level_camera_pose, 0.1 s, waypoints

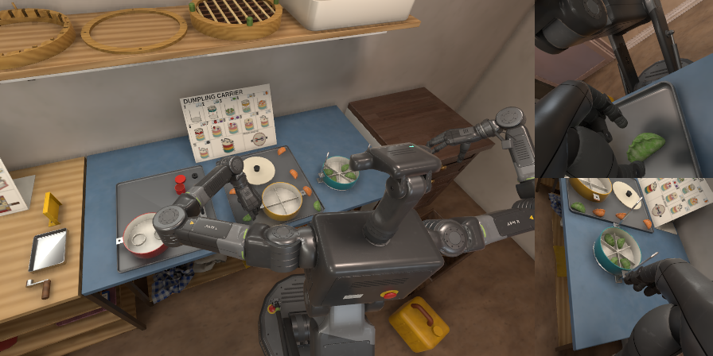R 706 713 702, 0 100 0, -97 0 25, 96, tips 15 -12 123, 21 106 124, 4 106 125, -13 107 122, -28 104 102. L -26 939 570, 9 99 7, -60 0 80, 26, tips 15 -18 124, 15 -75 125, 7 -43 74, -10 -40 66, -22 -39 59. Base. Camera 985, 4 78 63, 100 -5 0
R677678426500600500403500525096t500500500i500500500m500500500r500500500l500500500 L493735392509599507440500580026t500500500i500500500m500500500r500500500l500500500 B500500500

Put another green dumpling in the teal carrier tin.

R676678426500600501403500526096 L493741392t500501500
